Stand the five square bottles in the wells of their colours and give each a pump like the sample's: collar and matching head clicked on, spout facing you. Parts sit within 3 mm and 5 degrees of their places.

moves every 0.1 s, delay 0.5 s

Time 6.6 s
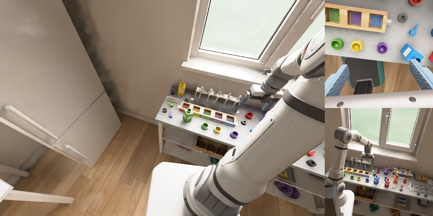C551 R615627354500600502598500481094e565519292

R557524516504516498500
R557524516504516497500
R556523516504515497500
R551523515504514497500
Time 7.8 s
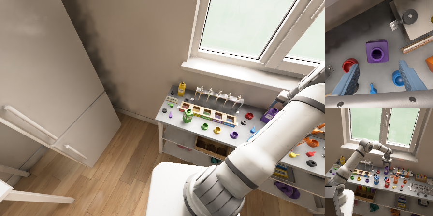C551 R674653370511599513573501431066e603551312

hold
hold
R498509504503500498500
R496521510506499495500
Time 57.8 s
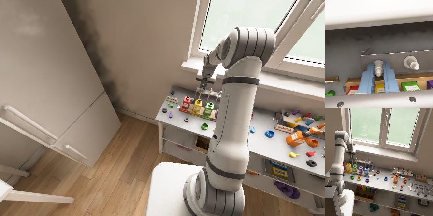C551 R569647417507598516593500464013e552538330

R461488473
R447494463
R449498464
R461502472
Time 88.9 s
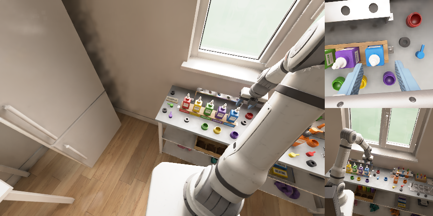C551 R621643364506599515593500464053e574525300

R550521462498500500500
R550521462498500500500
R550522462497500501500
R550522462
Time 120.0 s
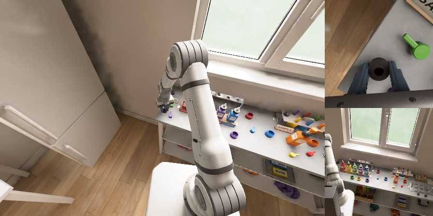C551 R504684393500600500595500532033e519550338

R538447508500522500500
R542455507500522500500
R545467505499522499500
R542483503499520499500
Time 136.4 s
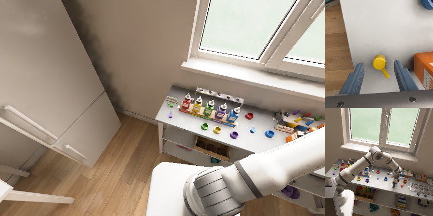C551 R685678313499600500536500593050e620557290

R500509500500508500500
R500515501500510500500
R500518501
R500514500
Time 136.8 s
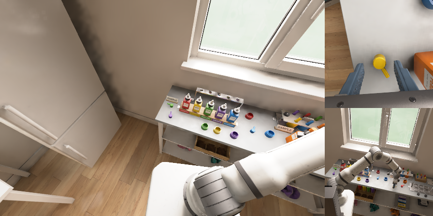C551 R685678313500600500536500593050e620557291

R500507500
hold
hold
hold
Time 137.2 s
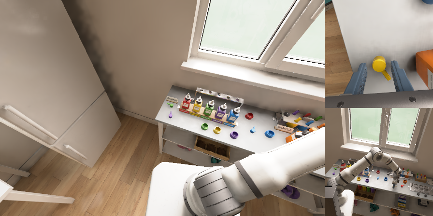C551 R684683313500600500545500589036e622560292

R500500499500500500464
hold
hold
hold
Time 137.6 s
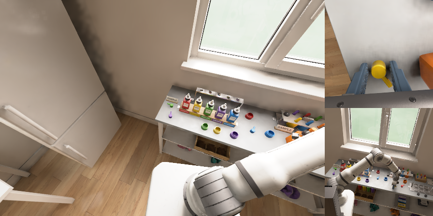C551 R685685313500600500545500589036e623561292

hold
hold
R498494501
R496484502500501500500
R486476508500506500500
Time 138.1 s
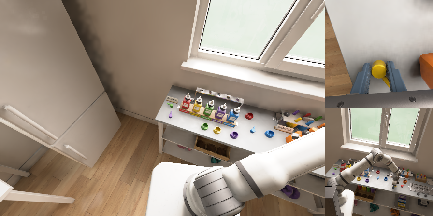C551 R685686313500600500545500589024e623561292

R470474517500514500500
R457475526500520500500
R450477530500522501500
R448479531500523501500
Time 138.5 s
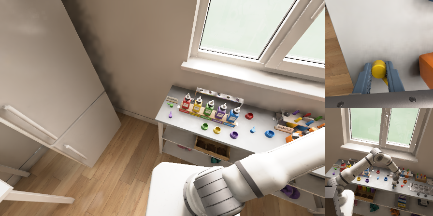C551 R684684313500600500545500589023e622561292

R447481531500524501500
R446481532500525500500
R447482532500525500500
R447482532500524501500
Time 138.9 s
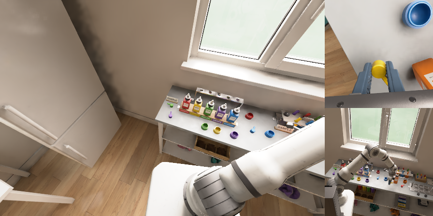C551 R668672323501600500566499575023e610547295

R447482532500524501500
R447481532500525501500
R447481532500525501500
R447481532500524501500
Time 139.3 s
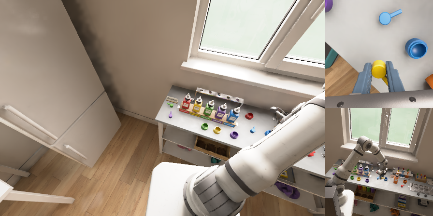C551 R649665334501600500586499551023e599539300

R447482532500524500500
R447482532500525500500
R447481532501525501500
R448481533501524501500
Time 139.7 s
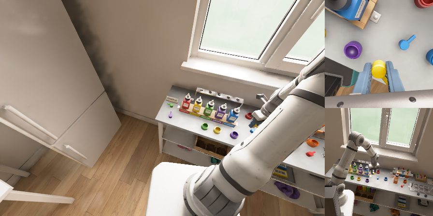C551 R624657349500600500599500513023e580530304

R448482534500524501500
R448483535500524501500
R448484536500525500500
R449486537500525500500
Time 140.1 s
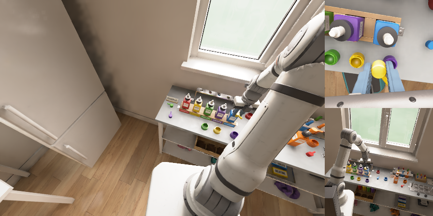C551 R604650361501600499598499482023e570526306

R450491537500524501500
R458497532501520501500
R471502523501515500500
R483504513501509500500
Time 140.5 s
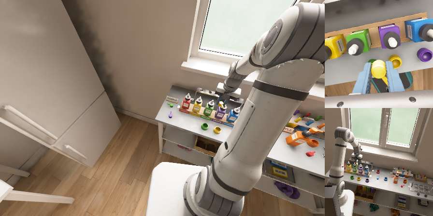C551 R582643374500600500586500450023e559524308

R493503506
R498501502500501501500
hold
R500500500
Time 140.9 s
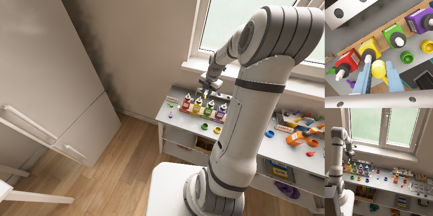C551 R563640388500600500567500425023e551526314

hold
hold
R500507499
R499513499
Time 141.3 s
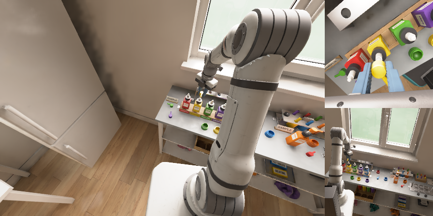C551 R560641391500600500562500422023e549528316

R499515500
R500513500
R500513499
R500515500
R500517500
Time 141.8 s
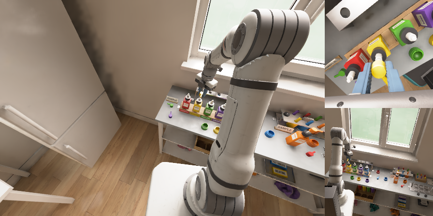C551 R559644391500600500562500422023e549529318

R500517500
R500515499
R500514500
R500509500
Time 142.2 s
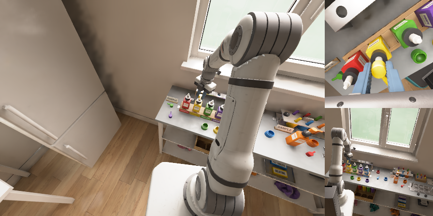C551 R559647391500600501562501422023e549530320

R500503500
R500498500
R500494501
hold
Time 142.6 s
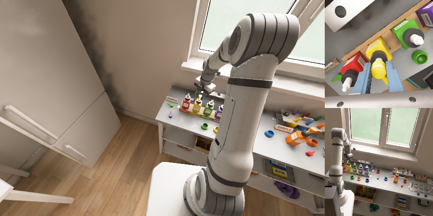C551 R560649392500600501562501422023e549531321

R500496500
hold
hold
R500503500
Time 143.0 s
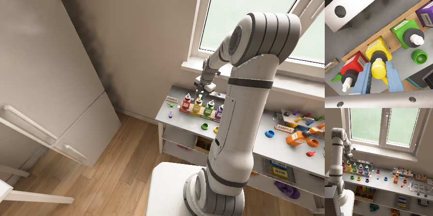C551 R559648391500600500562500422023e549530320

R500507500
R500506500
hold
hold
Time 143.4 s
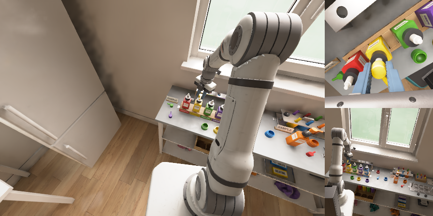C551 R559647391500600500562500422023e549530320

R500501500500500500522
hold
hold
hold
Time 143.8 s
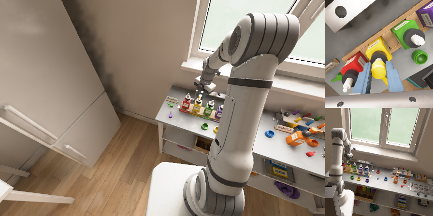C551 R559649391500600500562500422023e549531321

hold
hold
R500494500
R500483500
R493476496500508500500
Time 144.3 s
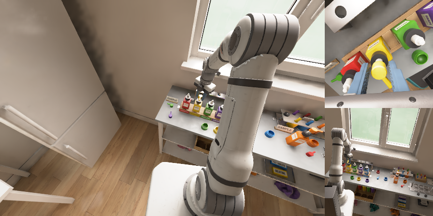C551 R559649391500600500562500422037e549531321

R480477489500521500500
R468490484500533499500
R460508482500541499500
R457525484499546500500
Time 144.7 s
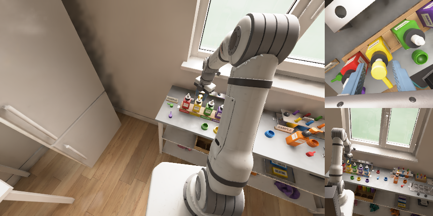C551 R559648391500600500562500422045e549530320

R457537488499548501500
R457543491500548500500
R457546493500548500500
R458546494500547500500
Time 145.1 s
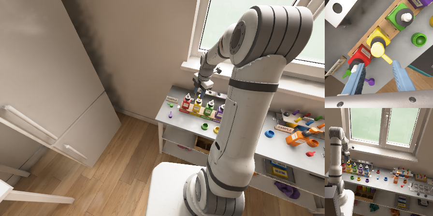C551 R550641387501600501532500405045e544525313

R460546495501546500500
R466541495501539500500
R476532496500528500500
R487520498500516501500
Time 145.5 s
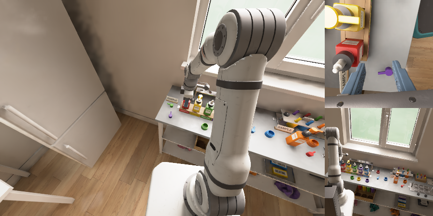C551 R532656382501600499465500406045e535531321

R495508500
hold
R500499500
hold
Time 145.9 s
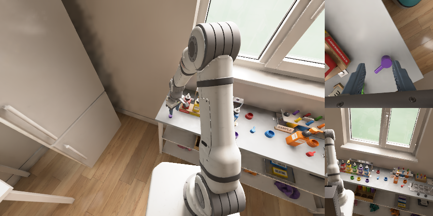C551 R517675379501600500418500442045e526539330

R500503500500501500491
R500509500500502500500
R500515500500502500500
R500517500
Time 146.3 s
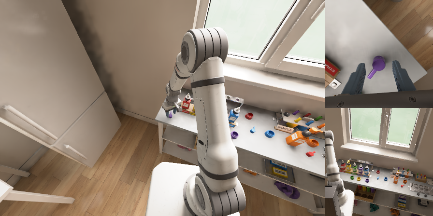C551 R514678379500600500413500450045e525541332

R500514500
R500507500
hold
hold
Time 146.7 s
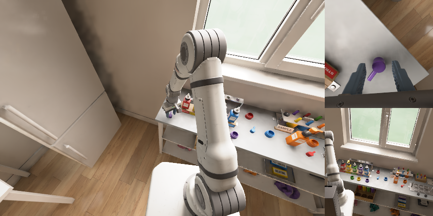C551 R514682379500600500412499452036e525543334

hold
R500500500500500499464
hold
hold
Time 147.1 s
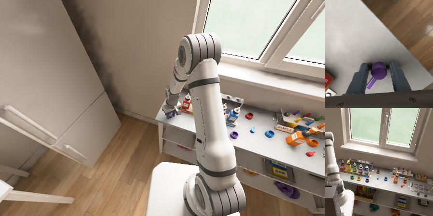C551 R514685379500600500412499452036e524546336

hold
hold
hold
R501494500500499501500
R504483499500496501500
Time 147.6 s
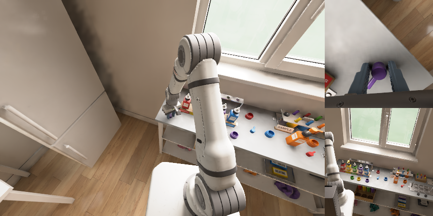C551 R514685379501600500412500452027e524546336

R513474497500486500500
R525471495500470500500
R535472493500458500500
R540475492500453500500
R541477491500452500500
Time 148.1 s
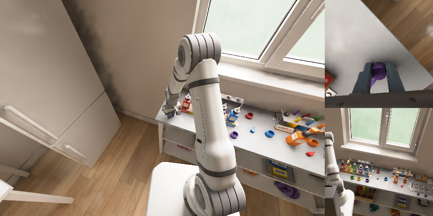C551 R514685379500600500413500451023e524545335

R540478491500452500500
R540478492500452500500
R540478491500452499500
R541478492500452499500
